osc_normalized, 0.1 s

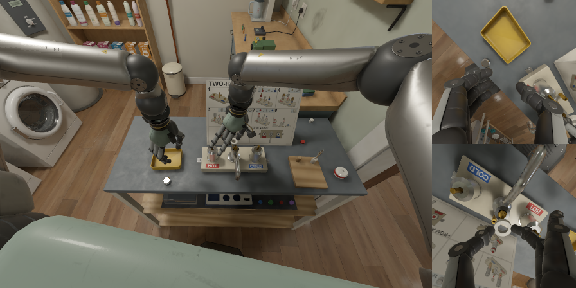R 554 28 143, -3 2 -100, -72 69 3, 27, tips 0 -25 145, 23 86 142, 0 20 146, -23 91 138. L 440 244 165, 1 0 -100, 84 -54 1, 42, tips 0 31 144, 23 -29 146, 0 -29 146, -23 -30 146. Base. Head 11 53. Camera 128 16 678, 59 11 -80, 19 -98 0

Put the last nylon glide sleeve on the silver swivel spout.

[-0.008, -0.012, 0.001, 0.000, 0.000, 0.000, 0.80, 0.000, 0.000, 0.000, 0.000, 0.000, 0.000, 0.000, 0.000, 0.000, 0.000, 0.000, 0.000, 0.000, 0.000, 0.000, 0.000, 0.000, 0.000, 0.34, 0.000, 0.000, 0.000, 0.000, 0.000, 0.000, 0.000, 0.000, 0.000, 0.000, 0.000, 0.000, 0.000, 0.000, 0.000, 0.000, 0.000]
